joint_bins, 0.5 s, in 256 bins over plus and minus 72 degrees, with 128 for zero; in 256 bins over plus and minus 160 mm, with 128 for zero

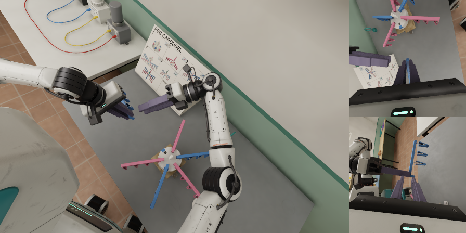R joints 84 16 -65 51 -50 98 0, 495 8 286, -45 72 -53, 44 -34 -84, 26. L joints 102 40 -83 117 -92 76 -48, 463 62 251, 35 -30 -89, -71 53 -46, 11. Torso joints 355. Base. Camera 209 -156 832, 50 8 -86, 40 -90 14

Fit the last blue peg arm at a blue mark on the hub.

129 159 126 171 116 138 119 51 128 124 127 126 129 129 130 1 128 128 128 128
